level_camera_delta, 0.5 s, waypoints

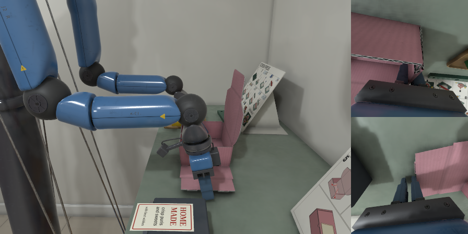R 76 377 544, 20 98 2, 0 -2 100, 14. L 111 363 945, 55 84 -2, 7 -3 100, 13. Base. Camera 401, 0 31 95, 100 1 0

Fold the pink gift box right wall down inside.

R498447532532513493531 L500501498502500500493 B500500500
